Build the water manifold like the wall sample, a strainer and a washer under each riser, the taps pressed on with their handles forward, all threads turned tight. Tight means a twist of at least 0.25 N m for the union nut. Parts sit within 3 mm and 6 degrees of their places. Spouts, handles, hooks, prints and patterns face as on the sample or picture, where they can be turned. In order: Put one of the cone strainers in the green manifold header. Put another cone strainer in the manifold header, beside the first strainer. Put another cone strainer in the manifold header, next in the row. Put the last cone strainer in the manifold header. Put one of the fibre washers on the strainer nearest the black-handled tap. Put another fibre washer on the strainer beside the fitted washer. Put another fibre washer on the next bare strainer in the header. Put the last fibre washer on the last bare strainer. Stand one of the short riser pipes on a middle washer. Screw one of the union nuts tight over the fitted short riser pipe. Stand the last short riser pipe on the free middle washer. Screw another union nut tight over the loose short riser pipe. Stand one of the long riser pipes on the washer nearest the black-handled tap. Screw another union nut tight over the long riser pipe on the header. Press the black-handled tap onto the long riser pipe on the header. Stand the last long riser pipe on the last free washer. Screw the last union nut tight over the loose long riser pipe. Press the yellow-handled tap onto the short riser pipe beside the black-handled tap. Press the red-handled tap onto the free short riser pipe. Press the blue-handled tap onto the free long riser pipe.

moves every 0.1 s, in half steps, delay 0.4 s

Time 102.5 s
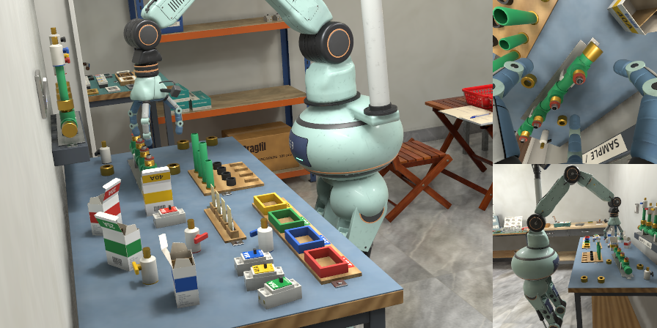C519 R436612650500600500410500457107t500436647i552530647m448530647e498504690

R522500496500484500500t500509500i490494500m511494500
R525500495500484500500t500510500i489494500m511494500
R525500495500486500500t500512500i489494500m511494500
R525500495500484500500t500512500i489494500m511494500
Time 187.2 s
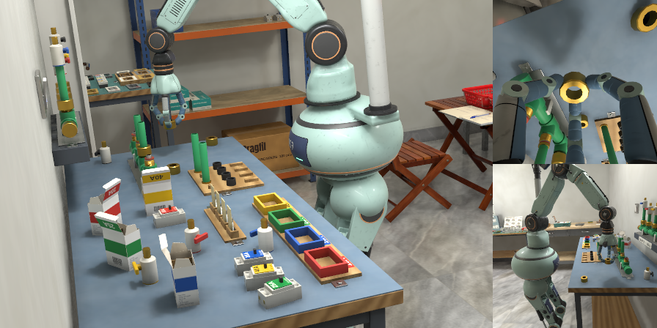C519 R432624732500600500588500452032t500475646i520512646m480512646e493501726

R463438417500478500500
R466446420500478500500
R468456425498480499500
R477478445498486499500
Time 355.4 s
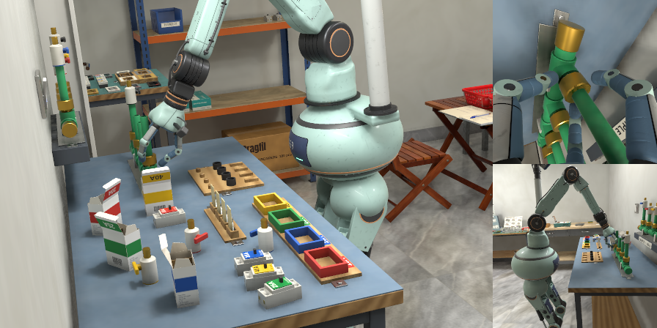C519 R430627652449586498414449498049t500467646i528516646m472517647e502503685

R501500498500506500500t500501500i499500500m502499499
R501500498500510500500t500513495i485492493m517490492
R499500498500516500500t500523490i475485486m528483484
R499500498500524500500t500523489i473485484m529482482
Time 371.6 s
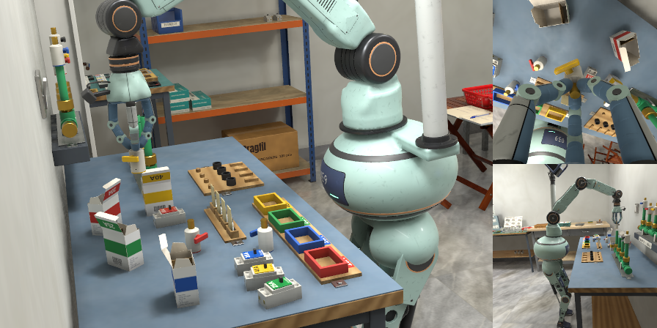C519 R438595572500600500473500596008t500488646i510506646m489506646e511506612

R487488571500462500500t500517491i479489485m523486484
R488486569500462500500t500520489i476487482m525484481
R490488570502464501500t500518489i477488483m524485482
R488490569502464501500t500521487i475486480m527483479
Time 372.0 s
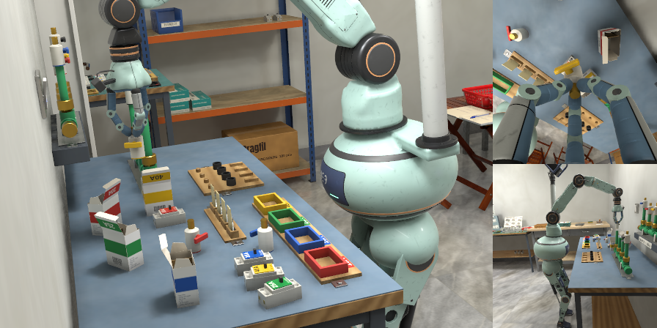C519 R435592587500600500447500585008t500488646i510506646m489506646e512502619

R488488569500462500500t500517490i479489485m523486484
R487486571500462500500t500518489i477488483m524485482
R488488569502464501500t500521487i475486480m527483479
R488488569502462499500t500523485i472485477m529482476
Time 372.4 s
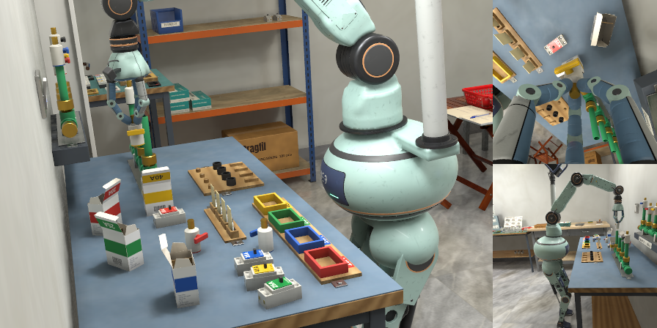C519 R433589603500600500425500566008t500488646i510506646m489506646e512500626

R489488572502462499500t500518490i478488484m523485483
R489488574500462500500t500519489i476487482m525484481
R487488571500462500500t500522487i473486479m528482478
R487488571502462501500t500524484i471484475m530481474
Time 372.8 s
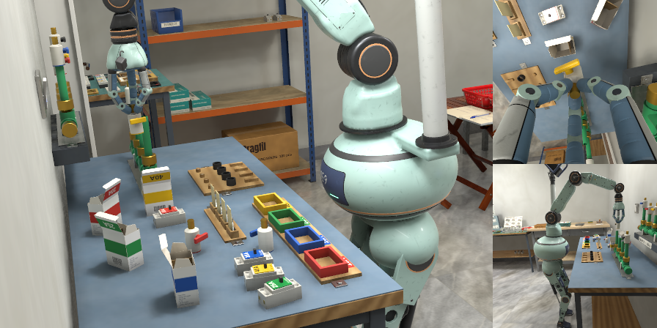C519 R430587619499600499410500543008t500488646i510506646m489506646e512499632

R488488569502464501500
R488488569500462500500t500522487i473486479m528483478
R489488572501462498500t499524485i471484476m530481475
R489488572502462499500
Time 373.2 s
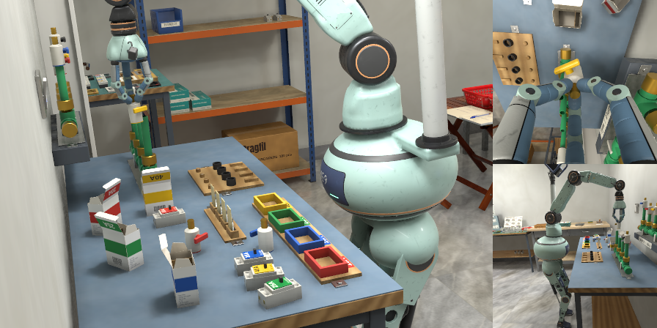C519 R427584635500600499401500514008t500488646i510506646m489506646e511499638

R487488571502462501500
R487488571500462500500
R488488569500464500500
R488490569500464500500
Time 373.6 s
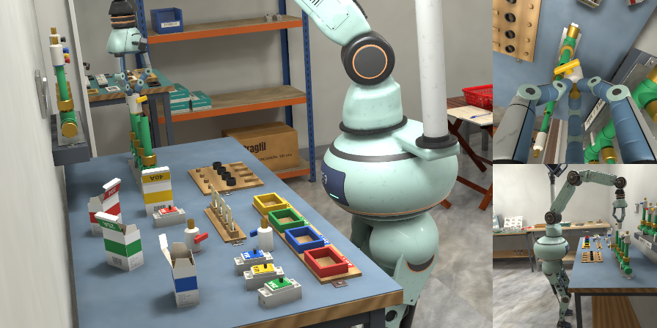C519 R425581650500600499401500486008t500488646i510506646m489506646e509501644

R490490570502462501500
R489490572502462501500t499522487i473486479m528482478
R488494569500464500500t499524485i471484476m530481475
R487502571500462500500t499524485
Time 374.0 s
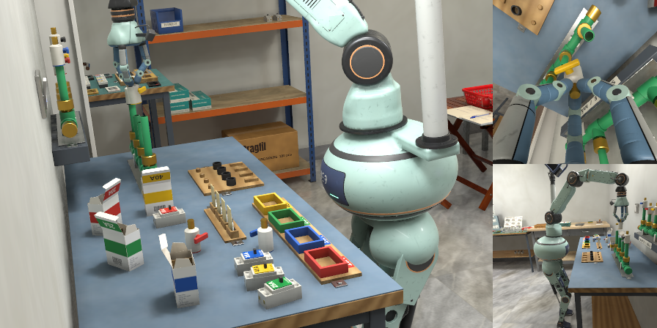C519 R422579666500600499409500458008t500488646i510506646m489506646e506504651

R489518566502464501500t499524485
R492538556502470501500t499524485
R492546539500480500500t499522487i473486479m528482478
R496540520500490500500t499517491i479489485m522485484
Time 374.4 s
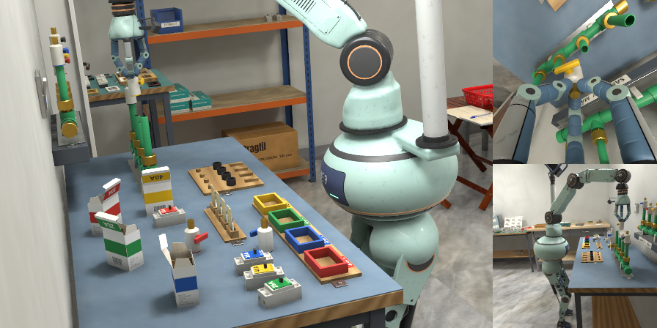C519 R419577682500600499425500434008t500488646i510506646m489506646e503509658

R498528506t499517491
R501512498t499517490
R501502498t499517490
hold
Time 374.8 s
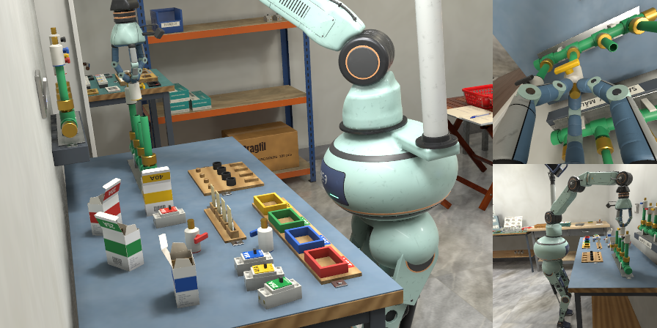C519 R417583694500600499441499419008t500488646i510506646m489506646e499515665

hold
R500502500499500502500
R499506498496500505500
R499508498496500505500
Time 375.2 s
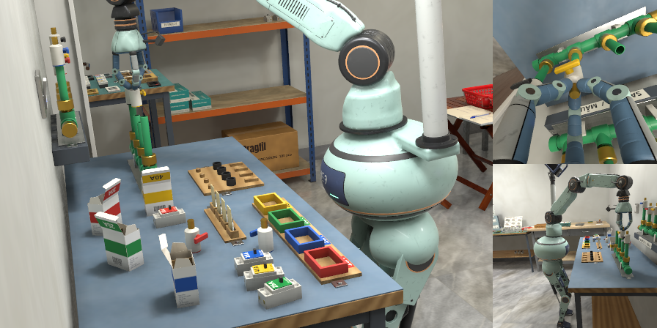C519 R417587694500600500442500418008t500488646i510506646m489506646e498516665

R499510498497500503500
R499512498
R498512499
R500510500
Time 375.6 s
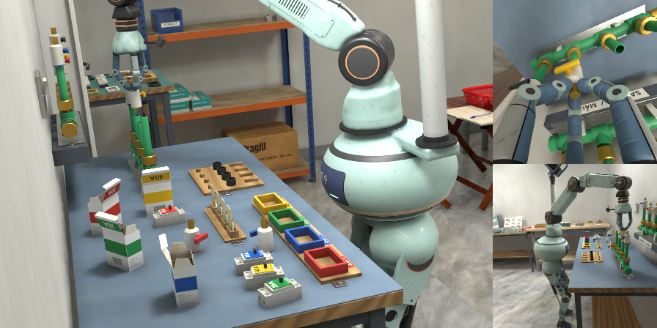C519 R417588694497600498442497418008t500488646i510506646m489506646e499515665

R500510500
R500510500
R500510500
R500510500
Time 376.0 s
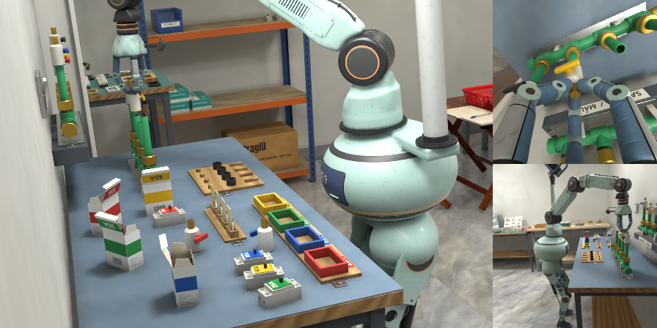C519 R416591694497600497442496418008t500488646i510506646m489506646e499515665

R500510500
R500510500
R500510500
R500512500
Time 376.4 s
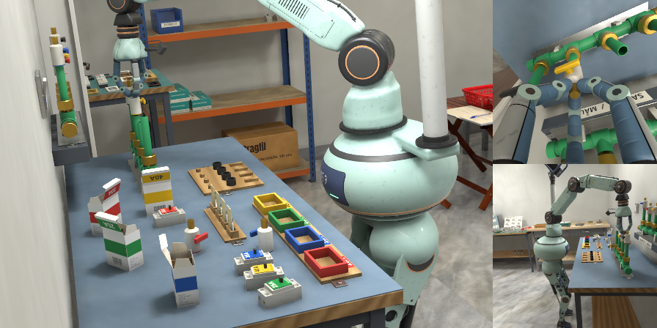C519 R417593694497600497442496418008t500488646i510506646m489506646e499516665

R500512500
R502510501
R502510501
R500510500
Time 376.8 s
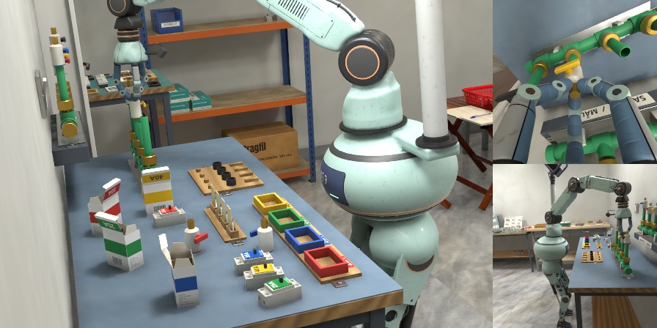C519 R416595694497600497442496418008t500488646i510506646m489506646e498516665

R500512500t499518490
R500510500
R500500500t499521488i475487482m526483480
Rt499521487i475487481m526483479
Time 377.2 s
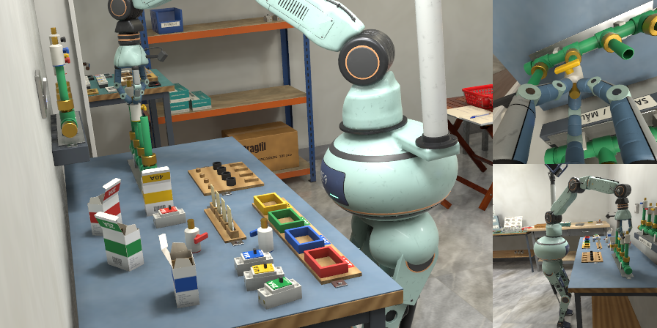C519 R416598694496600497442496418008t500488646i510506646m489506646e498516666

Rt499521487
Rt499521487
Rt499521487m527483479
Rt499521487
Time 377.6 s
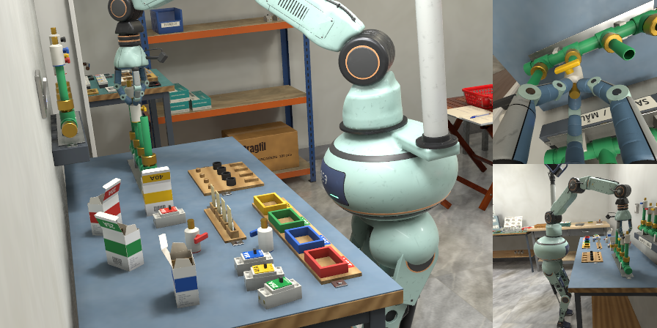C519 R416598694497600497442496418008t500488646i510506646m489506646e498517666

R502502501t499517490i479489486m522485484
R502508501t499517490
R500512500t499519488i477488483m524484481
R500518500t499522486i474486480m527482478
R500524500t499524484i472485477m530481475
R500530500i471483476m531483475
R500536500
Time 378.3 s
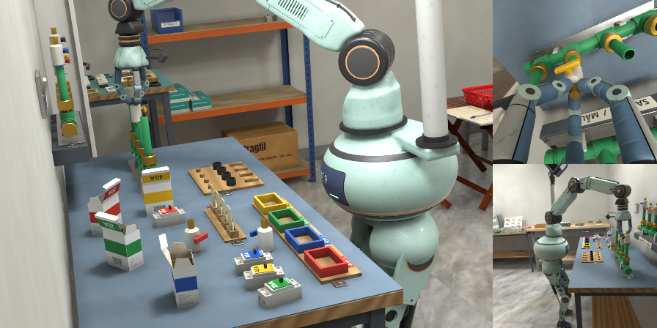C519 R417598694496600497442495418008t500488646i510506646m489506646e498517666

R500540500
R500544500
Rt500522487i474485479m529484478
R500540500t500518490i478487484m525486483
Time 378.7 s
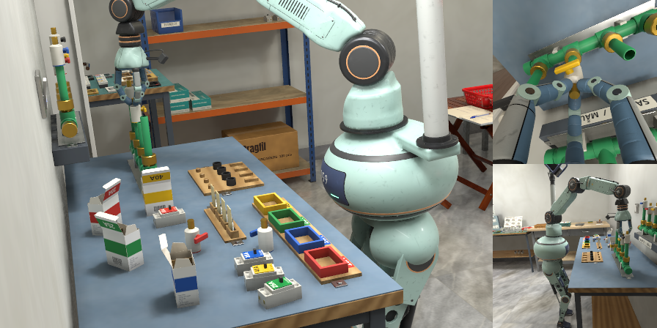C519 R416599694495600497442495418008t500488646i510506645m489506646e498517666

R500530500t500514493i483490489m520489488
R500518500t500510495i487493493m515492492
R500506500
R500498500
R500496500t500512494i486492492m516491491
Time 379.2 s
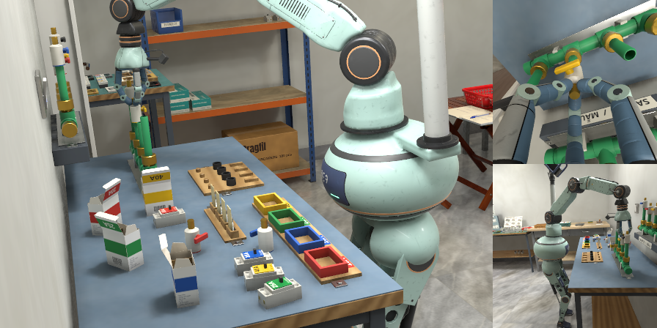C519 R417599694495600498442495419008t500488645i510506645m489506646e498516666

Ri485491491m517490490
Rt500513493i484490489m518490489
Rt500514493i483490489m519489488
Rt500515492i482490488m519489487
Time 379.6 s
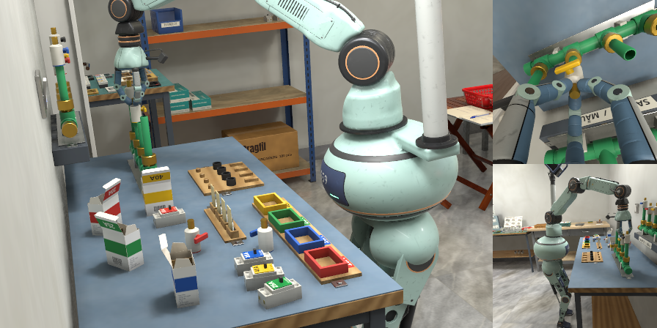C519 R416598694496600497442496419009t500488646i510506646m489507646e498517666

Rt500516492i481489487m520488487
Rt500517491i480488486m521488486
Rt500517490i479488485m522487485
R500500500t500518490i478487484m523486484
Rt500519489i477487483m524486483
Ri476486482m525486482
Rt500520488i475486481m526485481
Rt500516491i480489486m520488486
R502498499t500505497i493496496m507496496
Rt500499500i501501500m499501500
Rt500497500i503502500m497502500
Rt500495500i504502500m496502500
R500498500t500484500i514508500m487508499
